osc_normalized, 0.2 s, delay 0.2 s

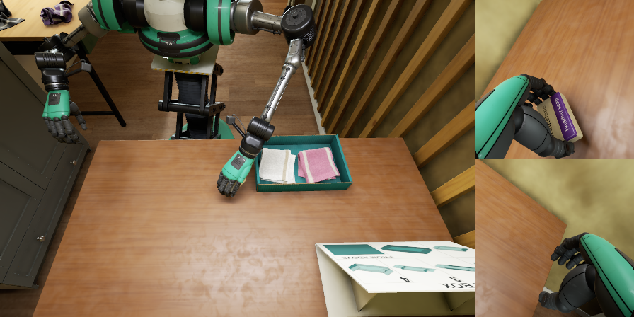R 529 -190 169, 20 15 -97, 94 24 23, 53, tips 15 13 124, 21 81 125, 4 82 125, -13 81 121, -28 83 110. L 565 311 52, -2 -4 -100, -84 54 0, 75, tips 15 -1 124, 21 -91 125, 4 -91 125, -13 -91 122, -28 -89 109. Base. Camera 941 390 774, -54 -8 -84, -15 99 0

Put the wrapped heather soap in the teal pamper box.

[0.000, 0.000, 0.000, 0.000, 0.000, 0.000, -0.12, 0.000, 0.000, 0.000, 0.000, 0.000, 0.000, 0.000, 0.000, 0.000, 0.000, 0.000, 0.000, 0.000, 0.000, 0.000, -0.036, 0.045, 0.115, 0.001, 0.001, 0.056, -0.27, 0.000, 0.000, 0.000, 0.000, 0.000, 0.000, 0.000, 0.000, 0.000, 0.000, 0.000, 0.000, 0.000, 0.000, 0.000, 0.000, 0.000, 0.000]
